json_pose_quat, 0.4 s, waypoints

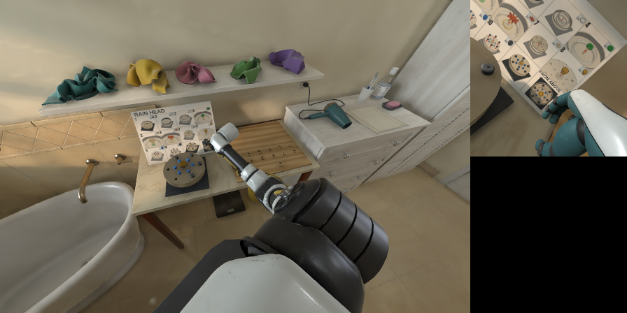R 533 -450 932, 3 -1 -100, 94 -33 3, 34, tips 15 22 124, 24 71 126, 6 72 125, -10 40 66, -21 39 60. Base. Head -47 48. Camera 45 -63 1558, 46 -49 -74, -73 -68 0
{"arm": {"position": [0.533, -0.450, 0.932], "rotation": [0.015, 0.815, 0.580, 0.009], "gripper": 0.034, "thumb": [0.015, 0.022, 0.124], "index": [0.024, 0.071, 0.126], "middle": [0.006, 0.072, 0.125], "ring": [-0.010, 0.040, 0.066], "little": [-0.021, 0.039, 0.060]}, "base": [0.000, 0.000, 0.000], "head": [-0.820, 0.837]}

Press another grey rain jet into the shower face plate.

{"arm": {"position": [0.464, -0.535, 0.901], "rotation": [0.000, 0.749, 0.662, 0.000], "gripper": 0.035, "thumb": [0.015, 0.023, 0.125], "index": [0.024, 0.072, 0.126], "middle": [0.007, 0.072, 0.125], "ring": [-0.010, 0.040, 0.065]}}
